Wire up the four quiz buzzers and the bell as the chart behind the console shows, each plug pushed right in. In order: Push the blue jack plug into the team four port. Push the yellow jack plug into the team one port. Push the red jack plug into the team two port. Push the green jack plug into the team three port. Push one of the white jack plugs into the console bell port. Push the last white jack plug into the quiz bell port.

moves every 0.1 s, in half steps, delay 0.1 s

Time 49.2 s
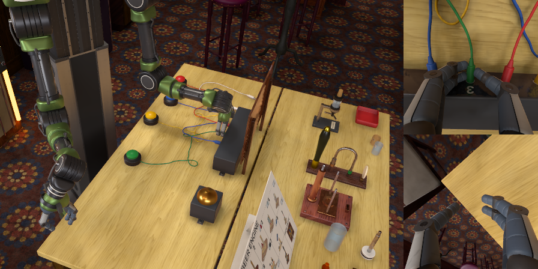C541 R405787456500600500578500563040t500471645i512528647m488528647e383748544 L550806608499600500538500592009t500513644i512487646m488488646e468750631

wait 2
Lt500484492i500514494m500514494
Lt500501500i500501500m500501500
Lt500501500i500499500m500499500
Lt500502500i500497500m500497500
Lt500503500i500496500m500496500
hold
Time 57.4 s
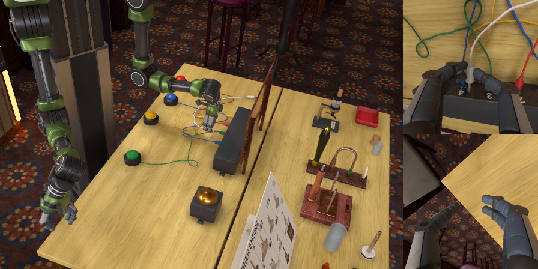C541 R405787456500600500578500563040t500471645i512528647m488528647e383748544 L533796597493599484542517589009t500512643i512486645m488487645e457751636

L454512367493498504500
L463530386495498503500
L474546415
L486546450
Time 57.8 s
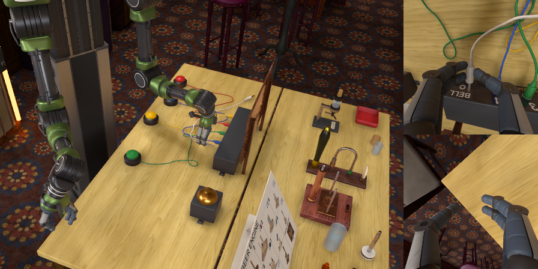C541 R405787456500600500578500563040t500471645i512528647m488528647e383748544 L527799579492598482541519589009t500512643i512486645m488487645e461751633

L494538475
L498524489t500476488i500523489m500522490
L501514497497500499500t500482492i500518492m500517493
Lt500483492i500517492m500516493
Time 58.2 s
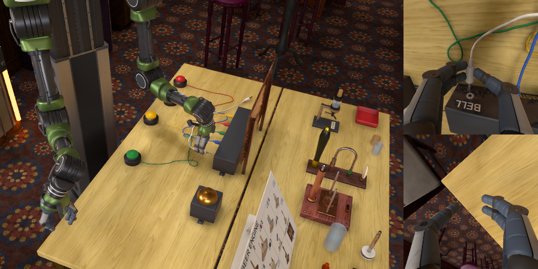C541 R405787456500600500578500563040t500471645i512528647m488528647e383748544 L525805575491598482540520589009t500512643i512486645m488487645e463751631

L501504502
hold
hold
hold
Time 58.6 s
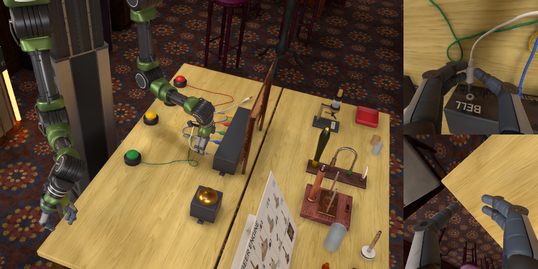C541 R405787456500600500578500563040t500471645i512528647m488528647e383748544 L526806574492598481541521589009t500513643i512486645m488487645e463751631

hold
L498498501
hold
L502498499500494500500
L507500496500490500500
L515500493499490498500
L519500493499492498500
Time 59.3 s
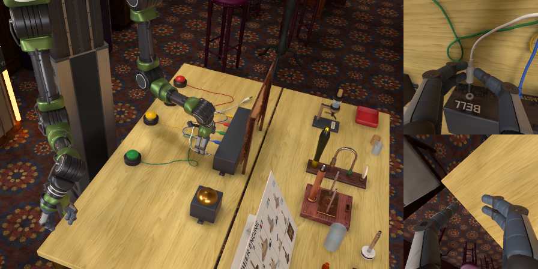C541 R405787456500600500578500563040t500471645i512528647m488528647e383748544 L527806574493598481537521590009t500513643i512486645m488487645e464751630

L522498494
L524498493
L525498492
L527498490
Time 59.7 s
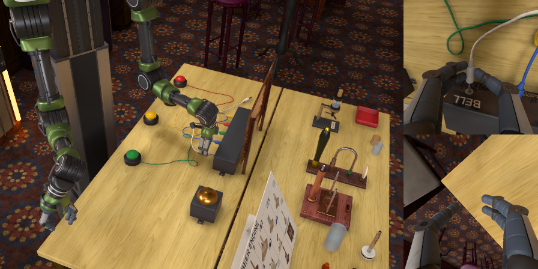C541 R405787456500600500578500563040t500471645i512528647m488528647e383748544 L530806573493598480536521591009t500513643i512486645m488487645e466750629

L531498490
L535498488
L539498488t500479490i500520491m500518492
L539498488t500476488i500522490m500521490
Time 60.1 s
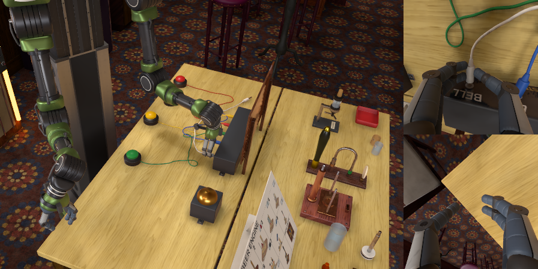C541 R405787456500600500578500563040t500471645i512528647m488528647e383748544 L535806571493598480535521591009t500513643i512486645m488487645e470750625

L535498488t500474485i500524488m500523488
L525498492
L516498495t500473483i500523489m500522489
L506498499
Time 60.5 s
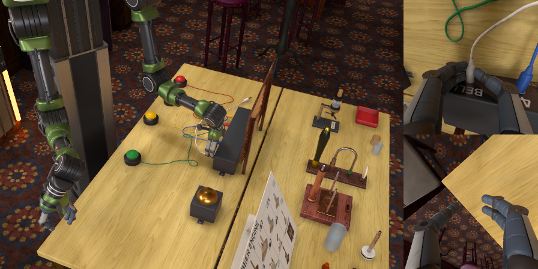C541 R404787456500600500578500563040t500471645i512528647m488528647e383748544 L537806570492598481536521591009t500512643i512486645m488487645e472749623

L500498500
L496498500
L496498500
hold
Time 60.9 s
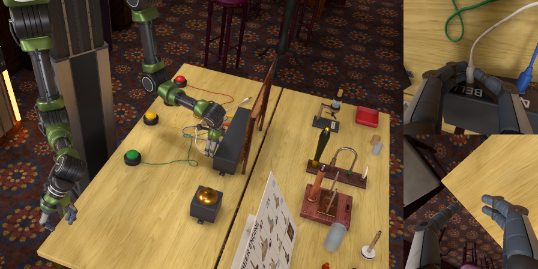C541 R405787456500600500578500563040t500471645i512528647m488528647e383748544 L536806570493598480536521591009t500512643i512486645m488487645e471749624

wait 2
Lt500486493i500512495m500512495
Lt500499500i500501500m500501500
Lt500501500i500499500m500499500
Lt500501500i500498500m500498500
hold
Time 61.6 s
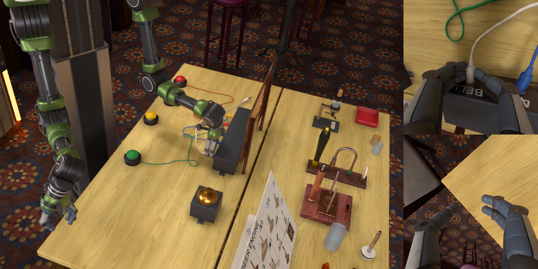C541 R405787456500600500578500563040t500471645i512528647m488528647e383748544 L536806570493598480536521591013t500515643i512485646m488485645e471749624

hold
L497496502t500509500i500491500m500491500
L491486505t500514502i500489501m500489501
L485470514t500515502i500490501m500490501
L477450528t500507502i500494501m500494501
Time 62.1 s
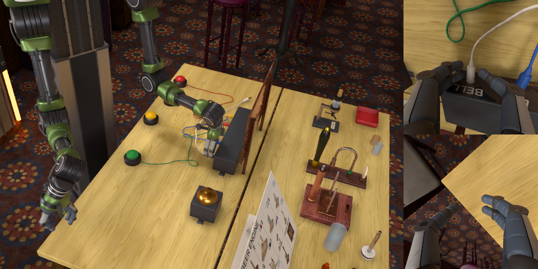C541 R405787456500600500578500563040t500471645i512528647m488528647e383748544 L536805570493598480536521591031t500525644i512477646m488477646e470750625

L478444556500498500500
L487450590501496502500m500498500
L498464619503490501500i500499500
L508480636504484502500m500499500
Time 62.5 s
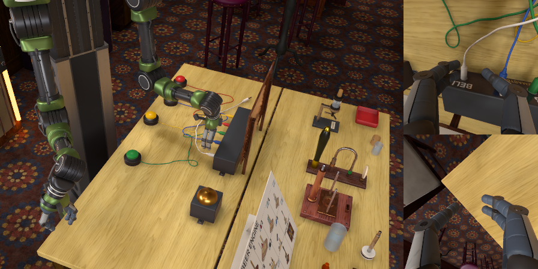C541 R405787456500600500578500563040t500471645i512528647m488528647e383748544 L533797580494598480534521592039t500529646i512473647m488473646e466750629

L515490643506478501500
L520496647507470500500
L520500647508464502500
L520500647510462501500
